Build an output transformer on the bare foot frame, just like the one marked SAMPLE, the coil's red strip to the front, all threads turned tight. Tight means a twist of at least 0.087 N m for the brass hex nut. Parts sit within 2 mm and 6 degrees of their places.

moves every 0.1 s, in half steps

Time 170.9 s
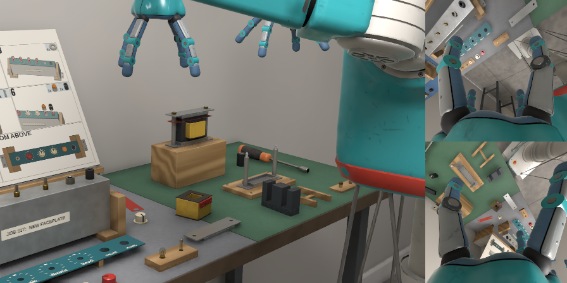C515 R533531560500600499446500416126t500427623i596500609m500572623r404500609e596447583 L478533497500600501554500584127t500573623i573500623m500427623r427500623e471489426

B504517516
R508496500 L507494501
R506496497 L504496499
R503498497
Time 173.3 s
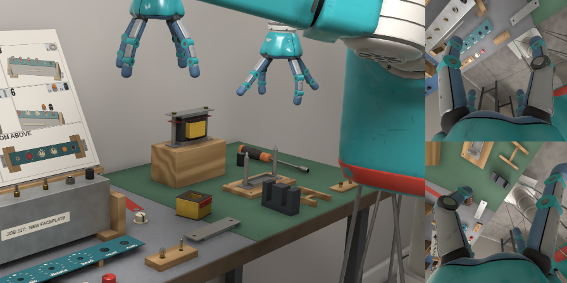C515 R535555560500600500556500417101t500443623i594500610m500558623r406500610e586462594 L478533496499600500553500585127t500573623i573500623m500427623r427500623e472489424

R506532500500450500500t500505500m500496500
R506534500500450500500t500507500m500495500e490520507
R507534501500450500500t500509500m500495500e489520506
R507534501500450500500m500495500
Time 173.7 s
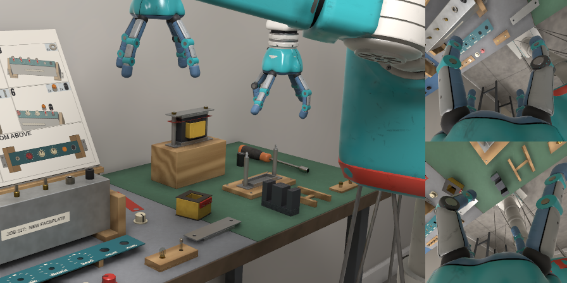C515 R536562561500600500580500440090t500450623i594500610m500553623r405500610e584467596 L478533496500600500553500585127t500573623i573500623m500427623r427500623e472489424

R506534500500450500500t500506500m500495500
R506534500499450501500t500504500m500495500
R504532501499450501500t500505500m500495500
R507534501501448501500t500504500m500495500
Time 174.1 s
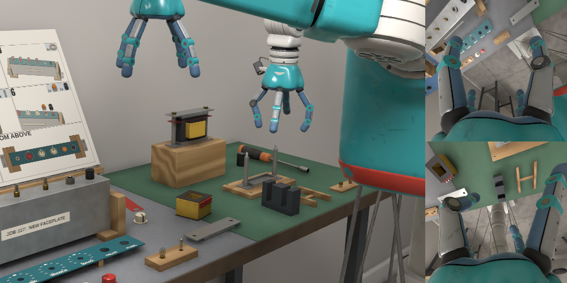C515 R536571561500600499598500479077t500457623i595500610m500547623r405500610e582474598 L478532496499600500553500585127t500573623i573500623m500427623r427500623e472489424

R506534500501448501500t500504500m500495500
R506534500500450500500t500504500m500495500
R504536501500450500500t500505500m500492500e487522501
R506536503500450500500t500505500m500495500
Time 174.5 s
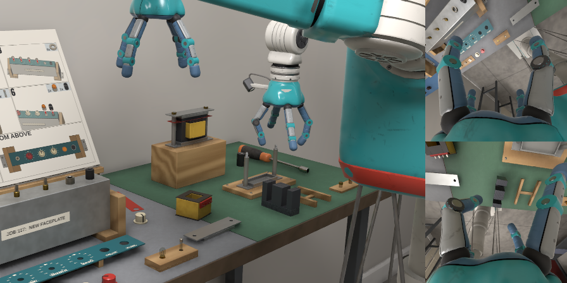C515 R537579562500600500598500519065t500462623i595500610m500540623r405500610e579479599 L478532496499600500553500585127t500573623i573500623m500427623r427500623e472489424

R507536501500450500500t500505500m500495500
R506538500500450500500t500505500m500495500
R506538500501450501500t500505500m500495500
R506536500500454500500t500505500m500495500
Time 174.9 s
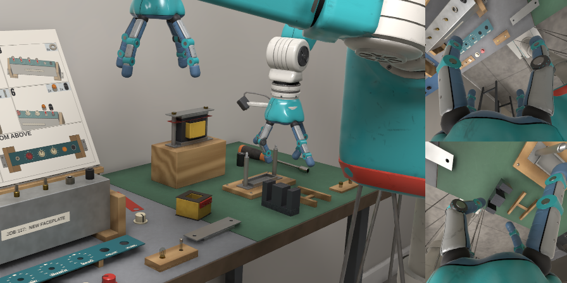C515 R538588562500600500584500554053t500468623i595500610m500535623r405500610e577485600 L478532496499600500553500585127t500573623i573500623m500427623r427500623e472489424

R506534500500462500500t500505500m500495500
R504526501499474501500m500495500
R503518500499484501500m500495500
R503508500t500505498i501500499m500493498r499500499
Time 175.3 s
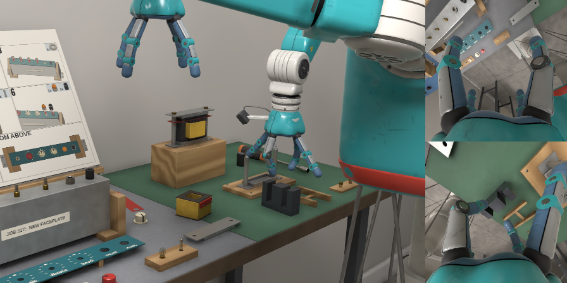C515 R539593562500600500574500568044t500473623i595500610m500530623r405500610e575490600 L478532496499600500553500585127t500573623i573500623m500427623r427500623e472489424

R501502499t500509497i498500501m500487496r502500501
R501498499t500499500i502500498m500499500r498500498
hold
Ri503500497r497500497
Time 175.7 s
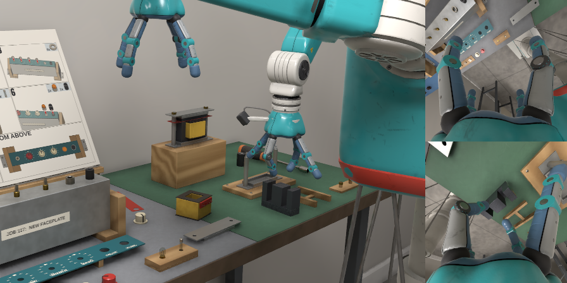C515 R539594562500600500573500568037t500475622i593500611m500525622r407500611e575491600 L478532496499600500553500585127t500573623i573500623m500427623r427500623e472489424

Ri503500497r497500497
Ri502500498r498500498
Ri502500498r498500498
hold
Ri502500498r498500498
R501496499i502500498r496500496
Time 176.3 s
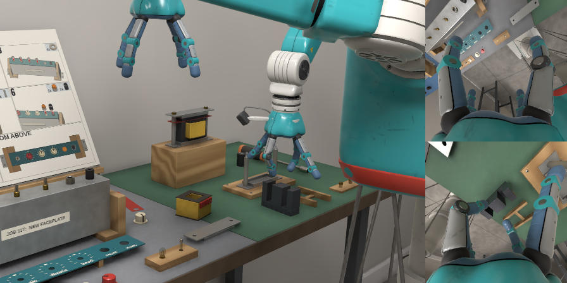C515 R539594562500600500573500568041t500473623i591500613m500527623r408500613e575491600 L478532496499600500553500585127t500573623i573500623m500427623r427500623e472489424

R501494499i502500498
hold
hold
hold
R504514501e492508494
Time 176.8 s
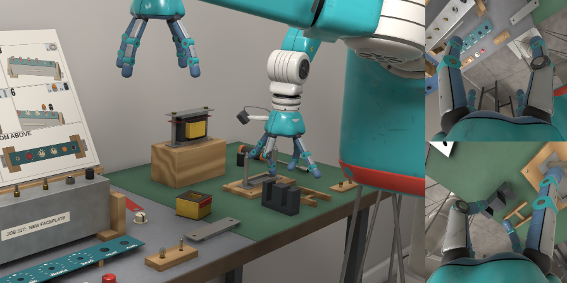C515 R539594562500600500573500568041t500473623i590500614m500527623r408500612e575490600 L478532496499600500553500585127t500573623i573500623m500427623r427500623e472489424

R506530503
R504536501
R503534500
R503528500
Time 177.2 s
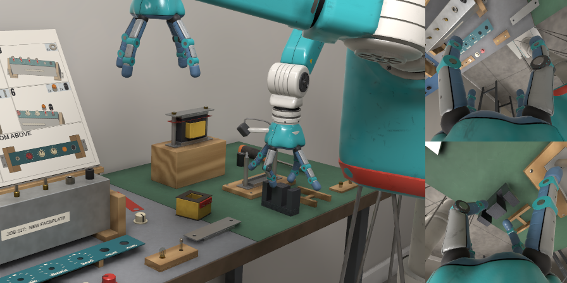C515 R539601563500600500573500568041t500473623i590500614m500527623r408500612e573495599 L478532496499600500553500585127t500573623i573500623m500427623r427500623e472489424

R503520500
hold
R501500499
hold
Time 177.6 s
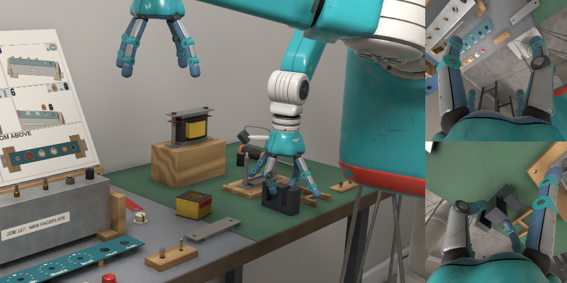C515 R539604563500600500573500568041t500473623i590500614m500527623r408500612e573498599 L478532496499600500553500585127t500573623i573500623m500427623r427500623e472489424

R501498499t500504500i506500495m500496500
hold
R503498500501500499500t500504500i506500495m500496500
Rt500504500m500496500
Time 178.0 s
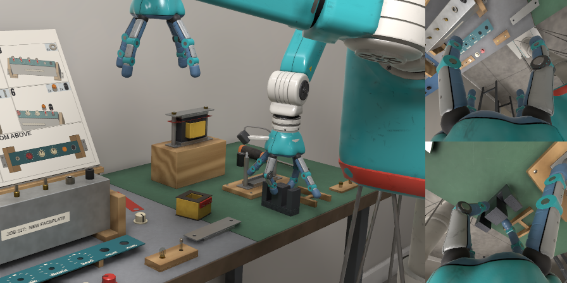C515 R540604563500600500573500568034t500476623i595500610m500524623r408500612e572498599 L478532496499600500553500585127t500573623i573500623m500427623r427500623e472489424

Rt500504500m500496500
Rt500504500m500496500
Rt500499500m500495500
Rt500499500m500495500
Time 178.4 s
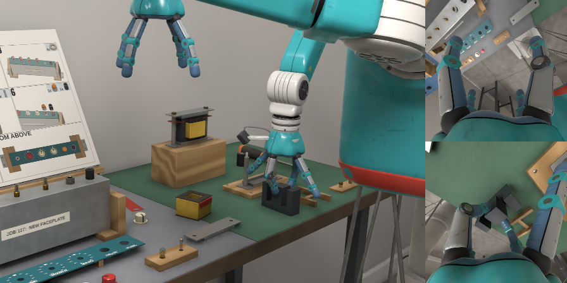C515 R539604563501600500573499568027t500479623i596500608m500519623r408500612e572498599 L478532496499600500553500585127t500573623i573500623m500427623r427500623e472489424

Rm500495500
Rt500506498m500493497
Rt500516492i498500502m500479487r498500498
Rt500525485i495500504m500468476r501500501
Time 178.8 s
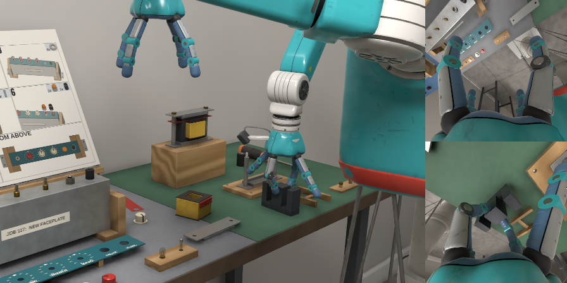C515 R540604563501600500573499568023t500480623i596500609m500516623r408500612e572498599 L478532496499600500553500585127t500573623i573500623m500427623r427500623e472489424

Rt500526484i493500506m500466473r503500503
Rr504500503
Ri495500504r504500503
Ri495500504r504500503
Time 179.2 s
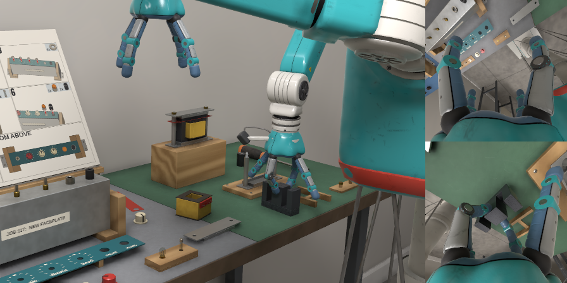C515 R540605563501600500573499568021t500481622i590500614m500516622r412500615e572498599 L478532496499600500553500585127t500573623i573500623m500427623r427500623e472489424

hold
R501488499
R500472500
R499454501501502501500
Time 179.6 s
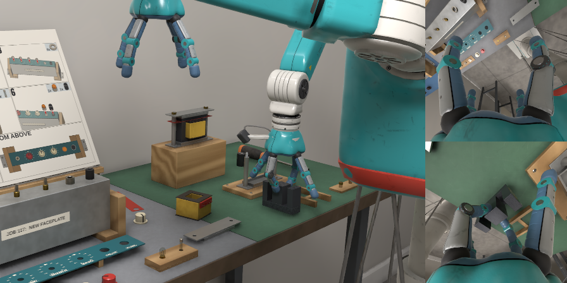C515 R540604563501600500573499568021t500481622i586500617m500516622r415500617e573497599 L478533496500600500553500585127t500573623i573500623m500427623r427500623e472489424

R499440504500508503500
R497438511499518501500
R496448521500528500500i499500501e521466507
R494462528500534500500e517478506
